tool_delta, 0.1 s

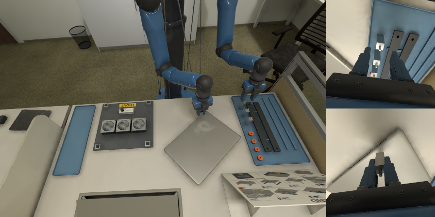R 165 753 478, 5 100 -6, 97 -4 24, 19. L 435 740 554, 3 100 -9, 100 -3 4, 44. Base. Camera 1598, -5 83 56, 100 6 0

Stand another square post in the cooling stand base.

R490451496502498496481 L501501500500499500500 B500500500
